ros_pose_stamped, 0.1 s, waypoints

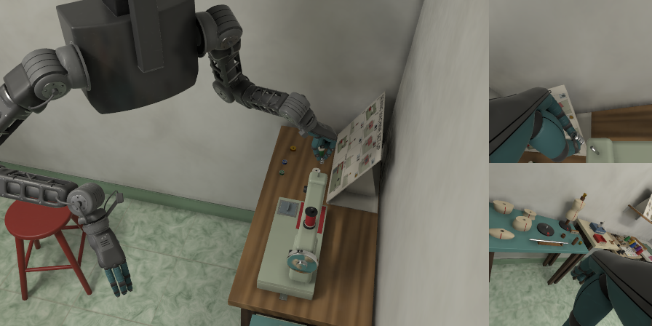R 373 -258 269, 0 0 -100, 100 -1 0, 96, tips 15 -12 123, 21 106 124, 4 106 125, -13 107 122. L 322 460 312, 5 -1 -100, -29 -96 0, 0, tips 16 -36 124, 16 -57 125, 6 -44 63, -10 -42 56. Base. Camera 1165 -375 1355, -62 39 -68, 52 85 2
right_pose: {position: {x: 0.3731, y: -0.2581, z: 0.2692}, orientation: {x: -0.710, y: -0.705, z: 0.000, w: 0.001}}
right_gripper: {position: 0.0960}
right_thumb: {thumb_x: 0.0150, thumb_y: -0.0120, thumb_z: 0.1231}
right_index: {index_x: 0.0211, index_y: 0.1057, index_z: 0.1242}
right_middle: {middle_x: 0.0040, middle_y: 0.1063, middle_z: 0.1253}
right_ring: {ring_x: -0.0125, ring_y: 0.1067, ring_z: 0.1216}
left_pose: {position: {x: 0.3215, y: 0.4596, z: 0.3117}, orientation: {x: 0.989, y: -0.147, z: 0.025, w: 0.003}}
left_gripper: {position: 0.0000}
left_thumb: {thumb_x: 0.0155, thumb_y: -0.0357, thumb_z: 0.1238}
left_index: {index_x: 0.0161, index_y: -0.0568, index_z: 0.1254}
left_middle: {middle_x: 0.0064, middle_y: -0.0444, middle_z: 0.0629}
left_ring: {ring_x: -0.0103, ring_y: -0.0425, ring_z: 0.0558}
base: {forward: 0.0000, left: 0.0000, turn_left: 0.000}

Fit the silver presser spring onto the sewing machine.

right_pose: {position: {x: 0.3733, y: -0.2577, z: 0.2699}, orientation: {x: -0.707, y: -0.707, z: 0.000, w: 0.000}}
left_pose: {position: {x: 0.3258, y: 0.4497, z: 0.3078}, orientation: {x: 0.990, y: -0.137, z: 0.025, w: 0.005}}
left_thumb: {thumb_x: 0.0160, thumb_y: -0.0465, thumb_z: 0.1205}
left_index: {index_x: 0.0180, index_y: -0.0453, index_z: 0.1212}
left_middle: {middle_x: 0.0063, middle_y: -0.0443, middle_z: 0.0636}
left_ring: {ring_x: -0.0103, ring_y: -0.0423, ring_z: 0.0563}
